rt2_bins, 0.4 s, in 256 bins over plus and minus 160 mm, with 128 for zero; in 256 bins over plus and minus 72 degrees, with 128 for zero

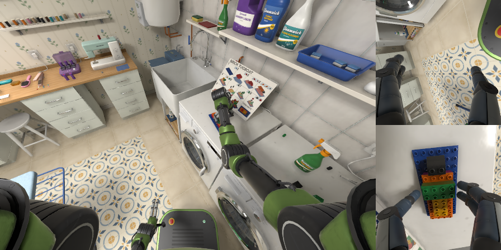R 707 -240 905, -2 2 -100, -32 95 2, 72, tips 0 -45 145, 12 44 146, -12 44 147. L 202 220 512, 72 0 -69, -69 0 -72, 126, tips 0 75 145, 12 -74 147, -12 -74 147. Base. Head 0 52. Camera 108 0 1595, 62 0 -78, 0 -100 0

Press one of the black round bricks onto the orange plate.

0 128 127 148 128 128 128 110 128 128 128 128 128 128 128 128 128 128 128 128 128 128 128 0 128 128 128 128 128 128 128 128 128 128 128 128 128 128
